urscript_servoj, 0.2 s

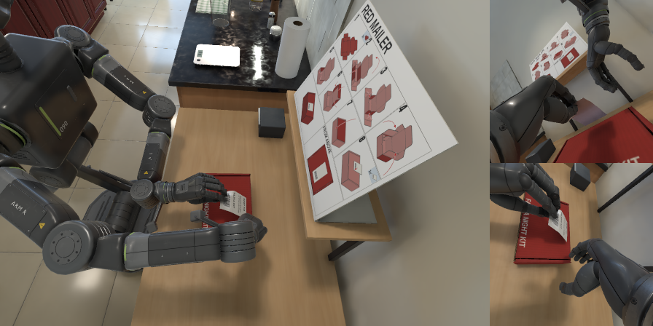R joints 86 31 -66 43 93 -85 -57, 627 -280 962, -7 -18 -98, 38 90 -19, 60, tips 15 9 124, 21 84 126, 4 84 125, -13 85 122, -27 87 109. L joints 64 -15 -91 69 -35 -94 92, 562 -164 974, 86 14 -49, -49 -4 -87, 0, tips 15 -41 123, 20 -51 125, 5 -52 125, -12 -47 121, -27 -50 110. Torso joints 281. Base. Camera 609 -492 1647, 1 57 -82, 99 9 7
servoj([1.5023, 0.5333, -1.1577, 0.7446, 1.6165, -1.4833, -0.9974]) # right
rq_move(96) # right
set_thumb([0.015, 0.009, 0.124]) # right
set_index([0.021, 0.084, 0.126]) # right
set_middle([0.004, 0.084, 0.125]) # right
set_ring([-0.013, 0.085, 0.122]) # right
set_little([-0.027, 0.087, 0.109]) # right
servoj([1.1240, -0.2606, -1.5955, 1.2089, -0.6129, -1.6423, 1.5988]) # left
rq_move(255) # left
set_thumb([0.015, -0.041, 0.123]) # left
set_index([0.020, -0.051, 0.125]) # left
set_middle([0.005, -0.052, 0.125]) # left
set_ring([-0.012, -0.047, 0.121]) # left
set_little([-0.027, -0.050, 0.110]) # left
set_torso([0.281])
set_base([0.000, 0.000, 0.0000])

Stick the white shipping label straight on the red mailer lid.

servoj([1.4516, 0.5388, -1.1574, 0.8989, 1.5922, -1.4355, -0.8682]) # right
set_ring([-0.012, 0.084, 0.122]) # right
set_little([-0.027, 0.086, 0.109]) # right
servoj([1.0837, -0.2996, -1.6064, 1.1228, -0.6389, -1.6685, 1.6304]) # left
set_thumb([0.016, -0.052, 0.119]) # left
set_index([0.020, -0.043, 0.122]) # left
set_middle([0.005, -0.049, 0.123]) # left
set_little([-0.027, -0.049, 0.110]) # left
set_base([0.000, 0.000, 0.0004])
